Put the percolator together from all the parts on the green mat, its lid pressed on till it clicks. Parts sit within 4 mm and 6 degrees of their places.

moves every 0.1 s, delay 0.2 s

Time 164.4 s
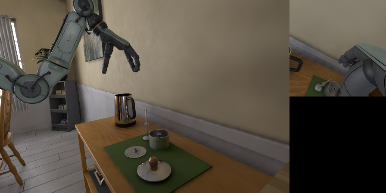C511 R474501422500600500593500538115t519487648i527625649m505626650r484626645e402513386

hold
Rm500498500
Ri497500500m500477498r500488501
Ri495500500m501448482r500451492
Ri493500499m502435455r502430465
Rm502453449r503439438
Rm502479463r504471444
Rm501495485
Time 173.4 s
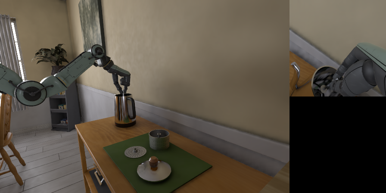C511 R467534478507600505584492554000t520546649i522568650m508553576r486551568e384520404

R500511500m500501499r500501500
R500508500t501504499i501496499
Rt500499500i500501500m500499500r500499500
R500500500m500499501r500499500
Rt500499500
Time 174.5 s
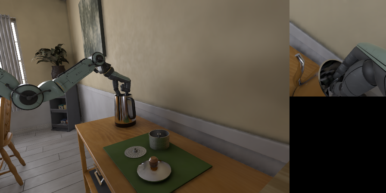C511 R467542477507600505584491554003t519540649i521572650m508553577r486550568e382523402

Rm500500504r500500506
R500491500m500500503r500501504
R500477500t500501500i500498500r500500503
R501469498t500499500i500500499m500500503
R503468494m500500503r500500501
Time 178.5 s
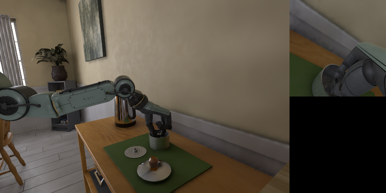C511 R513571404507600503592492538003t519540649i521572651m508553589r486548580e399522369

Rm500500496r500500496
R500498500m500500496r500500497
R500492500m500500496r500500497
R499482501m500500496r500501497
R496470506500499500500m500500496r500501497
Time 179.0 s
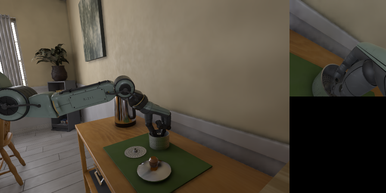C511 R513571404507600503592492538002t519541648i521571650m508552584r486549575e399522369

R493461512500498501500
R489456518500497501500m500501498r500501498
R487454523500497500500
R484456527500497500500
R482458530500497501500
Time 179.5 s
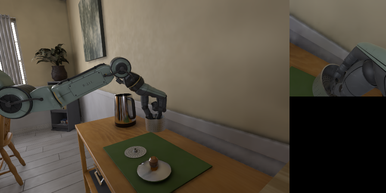C511 R509551410507600504591492541002t519541648i521571650m509553579r486550570e399521371

R480461534500496501500
R479464536500496501500
R478468538500497500500
R476472540500497500500
R474479542500497501500
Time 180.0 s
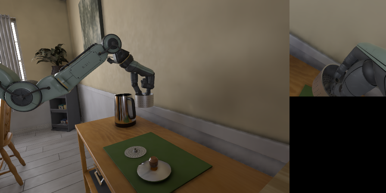C511 R499531426507600504588492546002t519541648i521571650m509553578r486550570e400518380

R474483544500496501500
R474489545
R473494546500497500500
R472500546500497500500
R472504546501498500500
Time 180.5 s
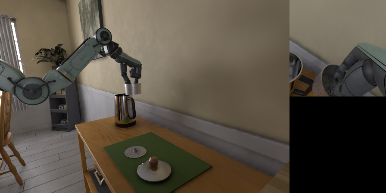C511 R485520449507600504586492551002t519541648i521571650m509553578r486550570e396516393

R475507541
R479507535500499500500
R484506526
R489504517501499500500
R495502509
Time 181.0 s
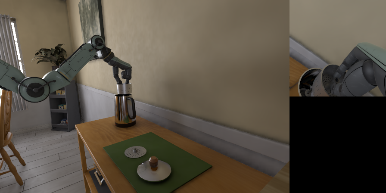C511 R469523474507600504584492554002t519541648i521571650m509553578r486550570e388516404

hold
hold
hold
R499502499
R499504499501500500500
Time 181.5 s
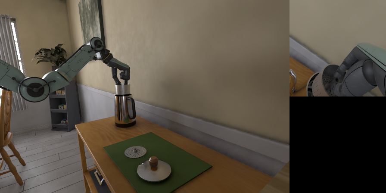C511 R467524478507600505583491555002t519541648i521571650m509553578r486550570e387516406

R500506499502500500500t502506499m500500499r500501499
R500506499
R500506500
R500508500
R500513500
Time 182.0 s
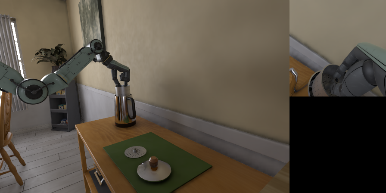C511 R467526477507600507583490554003t519540649i521570650m509553578r486551569e386518405

R500519500
R500524500
R500528499
R500526499
R500520500
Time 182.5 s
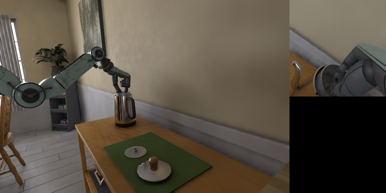C511 R467537478507600507583491554002t519540649i521570650m509553578r486551569e383521403

R499514500
R499509500t502505499i501495499
R500504500t500502500i500498500
Rt500499500i500501500
R500499500
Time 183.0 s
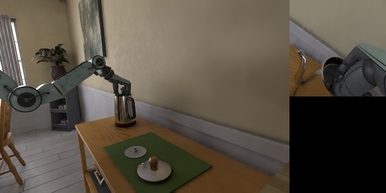C511 R467546478507600507583490554003t520540649i521571650m509553578r486551569e381524400

R500497500t500499500
R500488500t500499500i500501500
R500478500t500497500i499503500
R500472500t500496500i499504500
R500472500t500497500m500499505r500498505
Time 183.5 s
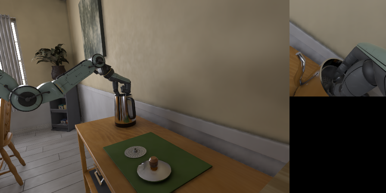C511 R467542478507599507583490554005t519538649i521572650m509553578r486551569e381524401

R500477500t500499500i500502500m500500505r500498507
R500484500m500500504r500498508
R500492500m499500503r500499506
hold
Rm500500503
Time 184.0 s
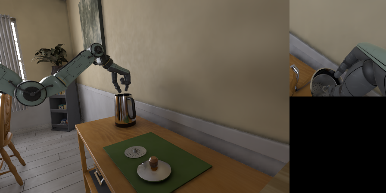C511 R467530478507599507583490554010t519535649i521576650m509553582r486549577e384520404

Rm500500503r500500501
Ri499501500
Rt500495501i499507501m500500503
Rt500481503i498523503m500500503
Rt500465502i499536501
Rt501461498i500536497
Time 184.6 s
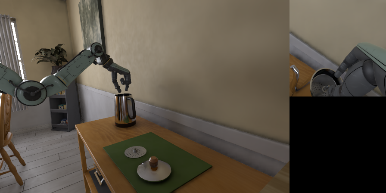C511 R467530478507600507583490554014t519533649i520581651m508552587r486548580e385519404

Rt501470495i501526495m500500501
Rt500484496
hold
hold
hold
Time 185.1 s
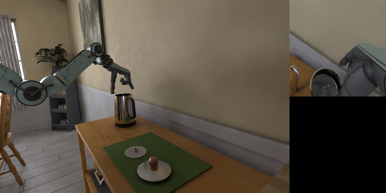C511 R467530478507600507583490554079t520489648i520622650m508552590r486548580e385519404

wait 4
R502499490500502501500t500507501i499497501
R505498478499503502500t500511501i499493501
R508497467499504502500t500513501i500490501
R510496459498505501500t500511500i500491499
R510497456498505501500t500511500i500495499
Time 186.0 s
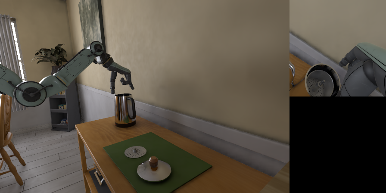C511 R468529471506600506585492552069t519496649i519616651m508552590r486548580e385520402

R510499456499504502500t500510499i500495499
R511502456499503502500t500510495i500493500
R511504457498503502500t501511487i500490496
R510508457498504502500t502511482i500490490
R510513458499503501500t501506487i501490485
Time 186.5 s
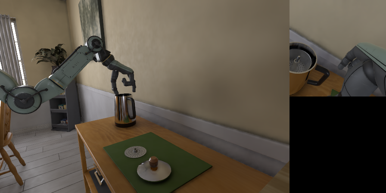C511 R475529447504600504589495545046t520513646i520604650m508552590r486548580e388524392

R509517460499503501500t501505492i502491484
R509520461t501507497i503491490
R509524463499502501500t501507498i502491495
R508527465t500507499i501491499
R507530467499502500500t500506500i500495500
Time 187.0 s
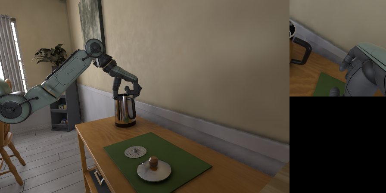C511 R480538424502600502591498540025t522526629i522587631m508552590r486548580e388528380

R507531468499502500500i500496500
R507532469t500496500i500497500m500500499r500500499
R507535471499501500500t500496500i500499500m499500500r500500501
R506535473t501500500r500500501
R505534475500501500500t500504500r500500501
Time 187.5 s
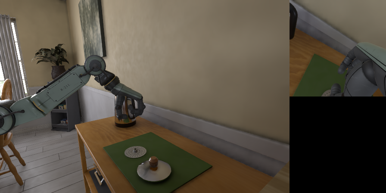C511 R484553407501600501593499538015t522532629i523579630m508552590r486548579e383534370

R505530478t500503500
R504526482t500501499i500497499m501500499r500500498
R503519488t500501500i500499500m501500500r500500499
R502513492i500499500
R501507496499501500500t500501500i500501500r500500501
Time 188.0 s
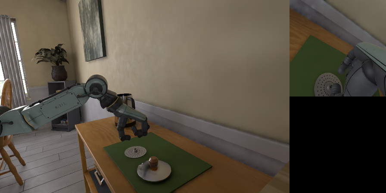C511 R488571394500600501593500537015t522532629i523579630m507552589r486548580e379537364

Ri500501500
R500499500500500500500
hold
hold
R499510500
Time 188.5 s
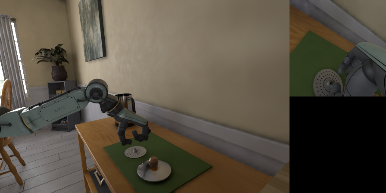C511 R488574392500600500593500536013t522533628i523579630m508552589r486548580e379537363

R499519499t500501500i500499500
R500518499t500505500i500496500
R500511499
R500505500i501495500
R500501500i501495500
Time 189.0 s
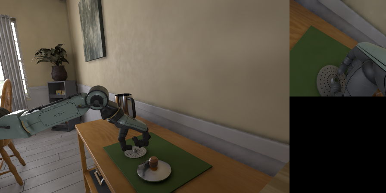C511 R488581392500600500593500536010t522536629i523577630m508552589r486548580e378538363

Rt500501500
R500500500t500501500i500496500
Rt500502500i500496500
Rt500503500i500495500
R500499500t500499500i500499500
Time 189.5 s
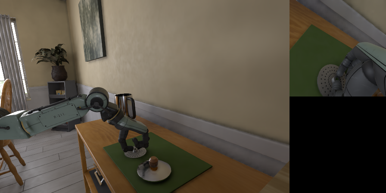C511 R488582392500600500593500536004t522539629i524571630m508552589r486548580e378538363

R500493500t500502498i500497498m500500499r500500499
R500485501t501506497i501495497m500500496r500500496
R499474505500499500500t501508496i501494496
R497465511500498500500m500500496r500500496
R496460518500497500500t500509497i501493497m500500496r500500497
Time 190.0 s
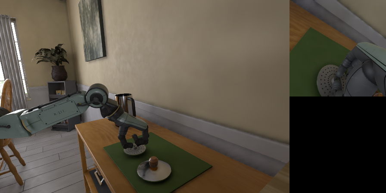C511 R488577392500600500593500536003t522539629i524569631m508552587r486549578e378538363

R495458523500497500500m500500496r500500497
R494458527500497501500m500500496r500501497
R493461531500497501500i502492496m500500496r500501497
R493463533500497500500
R492466535500496501500m500500496r500501497
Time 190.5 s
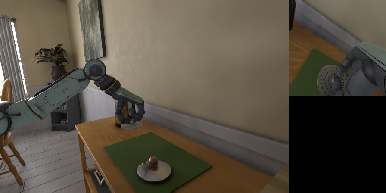C511 R485555404501600500591499541002t522540629i524570631m508552581r486549572e383534368

R492468538501496501500
R492471540501497500500
R491476542500497500500t501508496m500502499r500501498
R490479544500496501500
R489484546501496501500
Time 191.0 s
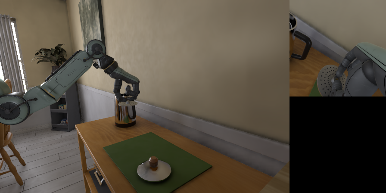C511 R480537425501600501588499547002t522540629i525570632m508552576r486550569e389528378

R489489547501497500500
R489494548500498500500
R489498549500498500500
R489502549501498500500
R490504547501498499500
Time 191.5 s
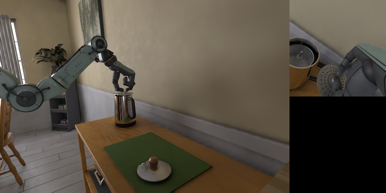C511 R474530451500600500586500552003t522540629i525570632m508554576r486551568e390522392

R491506542
R492507535501499500500
R494506526501499500500
R496504517
R498501508
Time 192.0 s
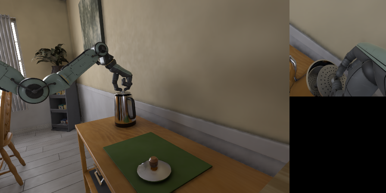C511 R468534474499600501584500554003t522540629i525570632m508554576r486551568e388517404

hold
hold
hold
R500502500500500499500
R500504500500500498500
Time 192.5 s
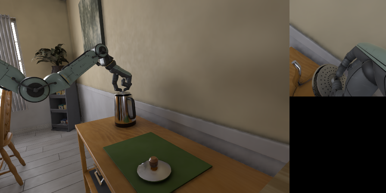C511 R467534477500600501584499554003t522540629i525570632m508554576r486551568e387516406

R500505500500500498500
R500505500500500498500
R500506500
R500507500
R500507500
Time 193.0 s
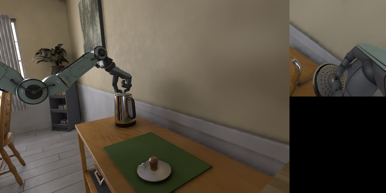C511 R467536478503600501584497554003t522540629i525570632m508554576r486551568e386518405

R500507500
R500508500t502507497i501491495
R500509499t501506497i500493496
Rt500502499i500498499
R500501500t499500500i501501500
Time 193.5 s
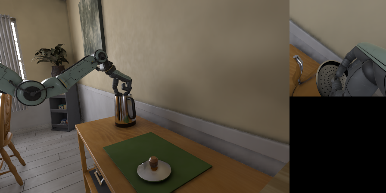C511 R467541478503600501584497554003t523540629i525570631m508554576r486551568e384519404

Rt499499500
R499497500i500502500
R499490500t500497500i500504500m500499503r500499502
R500484500t500495500i499506500m500499506r500498506
R500480500t500497500m500498509r500497508
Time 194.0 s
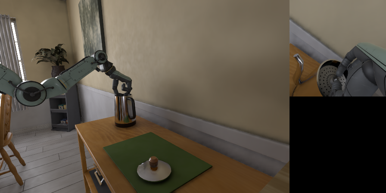C511 R467541477503600501584497554005t522539629i525571631m508554576r486551568e384520404

R500478500t500499500m500499509r500498508
R500482500i499500499r500500506
R500488500m499500504r500500504
R501494500
Rm500500502
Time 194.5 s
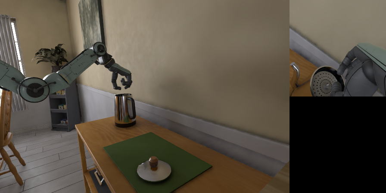C511 R467531477503600501584497554009t522536629i524576631m508552587r486548578e386516406

hold
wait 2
Rt501497505i499505507
Rt500484515i496520517
Rt500467519i496537518
Rt499461514i498537511
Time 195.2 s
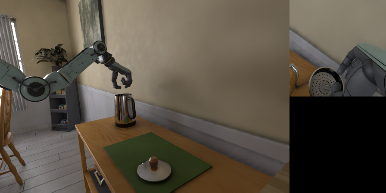C511 R467530477503600501584497554013t523534632i523579635m508552590r486548579e387516406

Rt499470505i500528501
Rt498482498
Rt498492498
hold
hold
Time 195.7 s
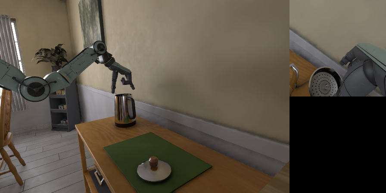C511 R467530477503600501584497554079t521490648i520624649m508552590r486548579e387516406

hold
R503499488500503500500t500502501i500498501
R507498474500507500500t500505501i500495501
R512498461500508501500t500508501i500491501
R516498452500508501500t500510501i500490501
R516500449499507501500t500510501i500490500
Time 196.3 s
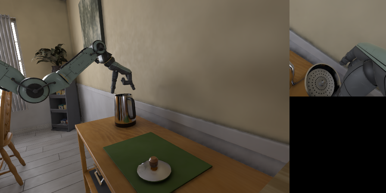C511 R468530474503600501586497552081t520488648i520622649m508552590r486548579e387517404

R516501449499506501500i500490500
R516503449500505500500t500505499i500490500
R515504448500504500500t499503498i500490500
R515506449499504501500t499506499i500490500
R516508449499504501500t500508500i500490500
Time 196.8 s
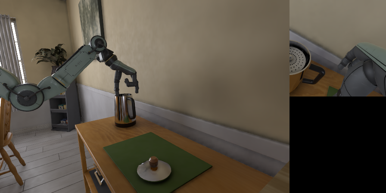C511 R478530444502600501592497539057t520502650i520605650m508552590r486548579e390522391

R516510450500503500500t500510500i500490500
R515511450500503500500t500511500i500495500
R515513450499503500500t500510500i500494500
R515515451499503500500t500510500i500495500
R515518452500503500500t500510500
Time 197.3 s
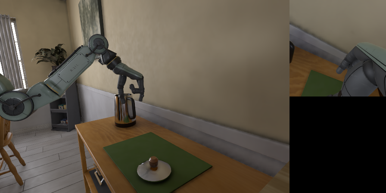C511 R487535416502600501595498532038t520514649i520590650m508552590r486548579e392526377

R514520452500503500500t500502499i500495499
R514521453i500499500
R514522454500502500500t500501500
R514525455t500502500i500499500
R513527456499502500500t500507499i500493498m500500498r500501498
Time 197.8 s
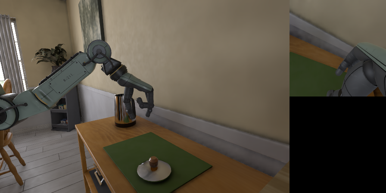C511 R496545389501600501596499528026t519523648i520584650m508552590r486548579e393528364

R511526460t500501500i499500500m499500500r500500501
R510523467t500502500r500500501
R507517476500501499500t500500501m500500501
R505511484i500502500
R502506492
